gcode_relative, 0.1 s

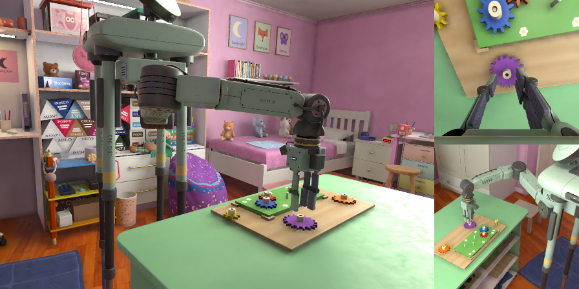R 677 243 830, 0 0 -100, -4 100 0, 36. Base. Camera 1205 -309 1100, -86 48 -17, 48 88 4

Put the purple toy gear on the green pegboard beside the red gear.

G91 G1 X0.1 Y0.0 Z-5.1
